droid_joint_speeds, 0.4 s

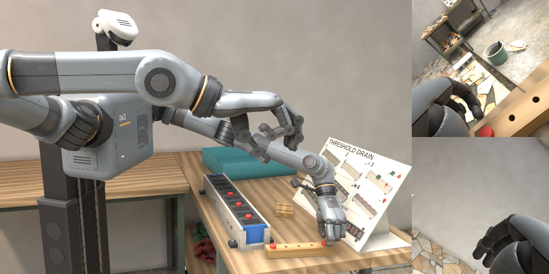R joints 51 117 -40 117 124 -24 -8, 588 -343 425, 45 22 -87, 79 37 50, 31, tips 17 23 124, 26 71 124, 6 70 124, -13 40 66. L joints 61 31 -55 53 94 -54 -48, 707 98 39, 1 -2 -100, -40 92 -2, 16, tips 18 -24 107, 26 -69 109, 6 -44 75, -13 -40 66. Torso joints 682. Base. Camera 645 -904 565, -30 93 -21, 95 31 0

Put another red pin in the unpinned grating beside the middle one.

[0.00, 0.00, 0.00, 0.00, 0.00, 0.00, 0.00, 0.68, 0.000, 0.000, 0.000, 0.000, 0.000, 0.000, 0.000, 0.000, 0.000, 0.000, 0.000, 0.000, -0.02, -0.03, 0.01, -0.05, 0.00, 0.03, -0.05, 0.83, 0.000, 0.000, 0.000, 0.000, 0.000, 0.000, 0.000, 0.000, 0.000, 0.000, 0.000, 0.000, 0.000, 0.000, 0.000, 0.000]
